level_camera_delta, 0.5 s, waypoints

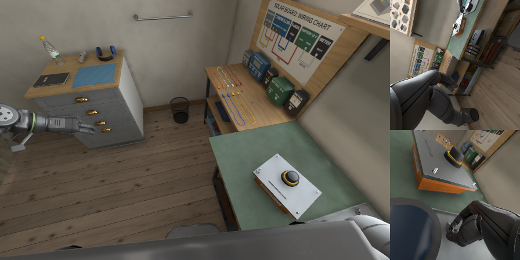R 495 699 27, 0 100 0, 32 0 95, 4, tips 13 27 104, 13 50 105, 6 37 56, -8 35 50, -18 34 46. L -438 444 333, -7 91 42, -98 0 -17, 56, tips 13 -5 105, 20 -74 106, 5 -74 106, -8 -34 55, -18 -33 50. Base. Head -5 52. Camera 1535, 0 79 61, 100 0 0

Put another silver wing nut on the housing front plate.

R501416502500500500496t501507498i500495499m500500500r500500500l500500500 L500500500500500500501t500500500i500500500m500500500r500500500l500500500 B500500500
